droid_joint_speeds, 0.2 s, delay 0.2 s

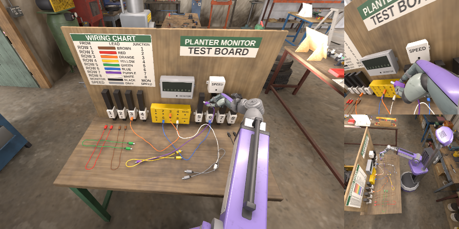R joints 34 97 30 60 -67 -4, 639 -162 1176, 32 78 -54, 93 -35 5, 0, tips 17 38 121, 16 61 122, 7 32 70, -8 29 64, -17 31 56. Torso joints 705. Base. Camera 38 154 1692, 73 -14 -67, -19 -98 0

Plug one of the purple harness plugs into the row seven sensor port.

[-0.14, -0.30, -0.025, -0.95, 1.18, 1.09, 1.00, 0.000, 0.000, 0.000, 0.000, 0.000, 0.000, 0.000, 0.000, 0.000, 0.000, 0.000, 0.000, 0.000, 0.000, 0.000, 0.000, 0.000, 0.000, 0.00]
